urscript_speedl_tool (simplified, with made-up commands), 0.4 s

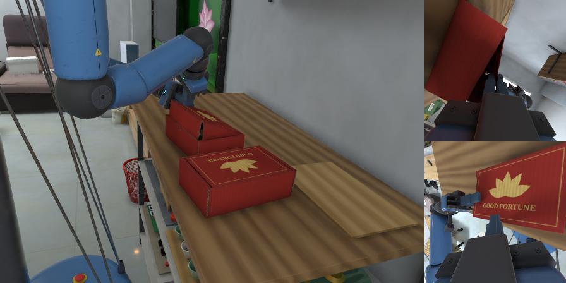R -52 277 936, -11 83 55, 51 52 -68, 0. L -57 326 1038, 65 15 -74, 34 -93 11, 7. Base. Camera 431, 3 39 92, 100 -7 0

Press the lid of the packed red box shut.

right: speedl(in_tool([0.012, 0.021, 0.012, 0.00, 0.00, 0.00]), a=5)
right: rq_move(255)
left: speedl(in_tool([0.001, 0.000, -0.003, 0.00, -0.01, 0.00]), a=5)
left: rq_move(196)
set_base([0.000, 0.000, 0.000])
